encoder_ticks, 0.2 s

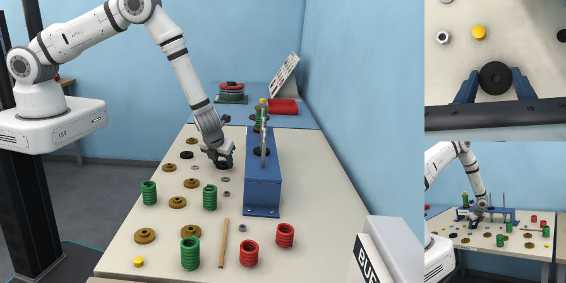R joints -11 60 96 68 31 48, 615 222 16, 7 51 -86, 99 -14 0, 51. Torso joints 591. Base. Camera 928 -724 507, -32 87 -38, 94 35 1
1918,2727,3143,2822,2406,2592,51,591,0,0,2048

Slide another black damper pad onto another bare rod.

1918,2723,3145,2819,2406,2596,36,591,0,0,2048
